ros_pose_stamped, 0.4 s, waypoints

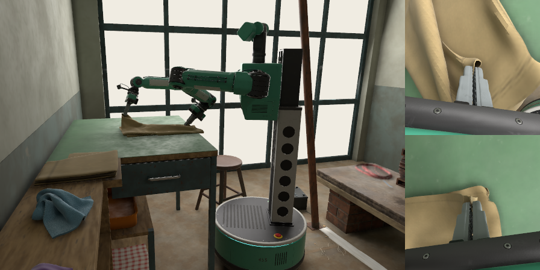R 849 -49 897, 28 36 -89, 45 -87 -20, 3. L 470 -84 833, 63 25 -73, -49 -60 -63, 2. Base. Camera 203 1714 1225, 9 -97 -25, -100 -10 1
right_pose: {position: {x: 0.8494, y: -0.0486, z: 0.8969}, orientation: {x: -0.950, y: -0.209, z: -0.182, w: 0.148}}
right_gripper: {position: 0.0026}
left_pose: {position: {x: 0.4697, y: -0.0842, z: 0.8326}, orientation: {x: -0.857, y: 0.364, z: -0.262, w: 0.256}}
left_gripper: {position: 0.0023}
base: {forward: 0.0000, left: 0.0000, turn_left: 0.000}

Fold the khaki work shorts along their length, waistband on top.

right_pose: {position: {x: 0.8564, y: -0.0411, z: 0.9039}, orientation: {x: -0.947, y: -0.209, z: -0.196, w: 0.147}}
right_gripper: {position: 0.0022}
left_pose: {position: {x: 0.4552, y: -0.0937, z: 0.8603}, orientation: {x: -0.825, y: 0.418, z: -0.286, w: 0.251}}
left_gripper: {position: 0.0000}
base: {forward: -0.0001, left: -0.0001, turn_left: 0.000}
